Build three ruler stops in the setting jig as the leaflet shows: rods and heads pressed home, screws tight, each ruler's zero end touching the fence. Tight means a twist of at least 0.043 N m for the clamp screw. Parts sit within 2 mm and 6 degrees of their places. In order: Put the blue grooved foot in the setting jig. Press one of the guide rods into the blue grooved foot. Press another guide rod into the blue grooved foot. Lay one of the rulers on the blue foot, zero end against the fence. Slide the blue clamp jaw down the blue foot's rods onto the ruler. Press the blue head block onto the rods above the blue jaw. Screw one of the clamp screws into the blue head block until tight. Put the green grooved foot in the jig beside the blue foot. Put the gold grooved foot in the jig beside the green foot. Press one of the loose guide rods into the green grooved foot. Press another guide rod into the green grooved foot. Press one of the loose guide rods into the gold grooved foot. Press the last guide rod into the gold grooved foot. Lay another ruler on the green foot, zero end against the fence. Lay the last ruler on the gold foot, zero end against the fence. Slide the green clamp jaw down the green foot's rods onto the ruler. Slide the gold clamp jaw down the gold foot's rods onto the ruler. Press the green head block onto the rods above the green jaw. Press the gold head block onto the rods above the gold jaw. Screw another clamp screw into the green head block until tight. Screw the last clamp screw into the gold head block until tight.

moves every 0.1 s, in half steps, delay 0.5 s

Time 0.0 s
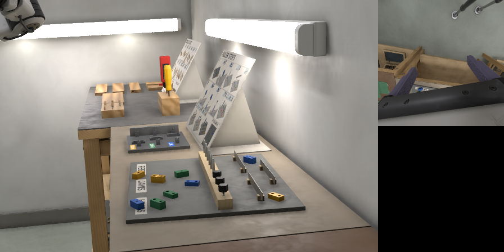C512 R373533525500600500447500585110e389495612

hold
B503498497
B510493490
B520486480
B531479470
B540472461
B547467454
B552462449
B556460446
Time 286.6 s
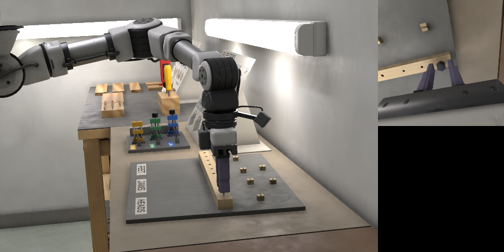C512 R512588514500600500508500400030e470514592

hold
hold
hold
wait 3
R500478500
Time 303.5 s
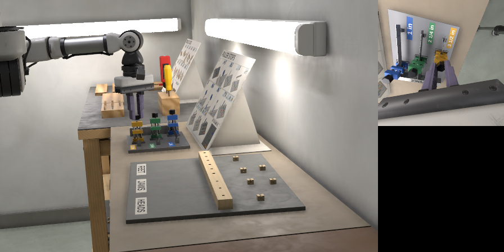C512 R453577656499600500412500453017e363523653

R500500500502576501500
R500498500500544500500
hold
R500500500500504500500
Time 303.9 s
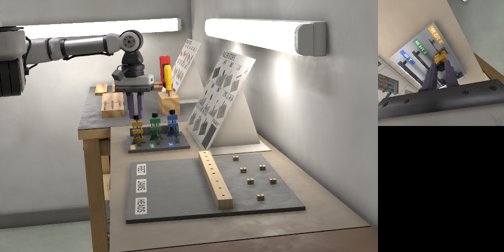C512 R453577656500600500406500533017e363524653

R500500500
hold
R500498500500500500510
R500498500500500500505
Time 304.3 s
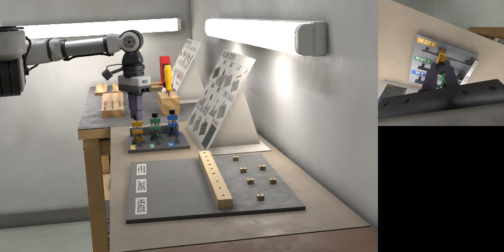C512 R453577656499600500437499578017e364525653

hold
R500500500
hold
hold
R500500500500498500500
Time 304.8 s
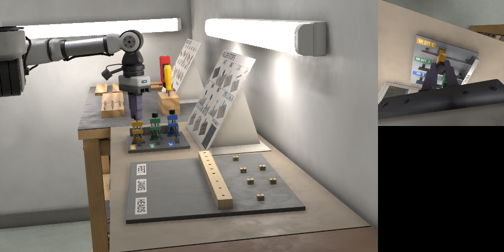C512 R453577656499600500439499579017e364525653

R500500500500484500500
R500500500500464500500
R500500500500430500500
R500500500500400500500e500498500
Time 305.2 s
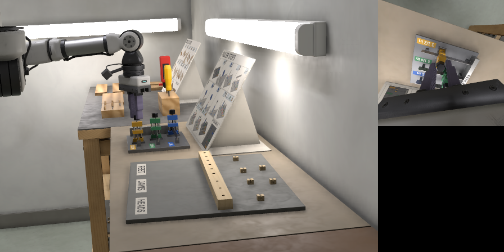C512 R453577656499600500439499579022e364525653

R500500500500384500500
R500500500500382500500
R500500500500382500500
R500500500500382500500
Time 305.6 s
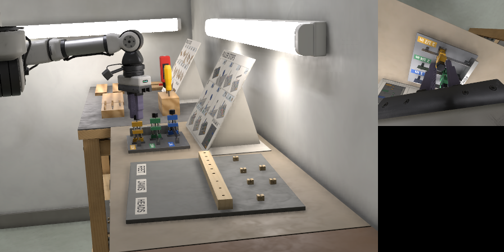C512 R453577656499600500430499572022e364525653

R500500500501382498500
R500500500501382498500e498494499
R500500500501382498500
R500500500498382499500
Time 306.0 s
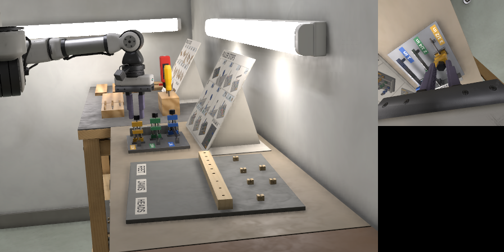C512 R453577656499600500400499506022e364524653

R500500500500382500500
R500500500500382500500
R500500500500382500500
R500500500501382498500e498492499
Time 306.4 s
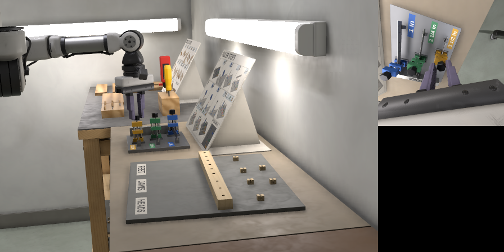C512 R453577656499600501428500431022e364521652

R500500500501382498500
R500500500500382500500
R500500500500382500500
R500500500500382500500
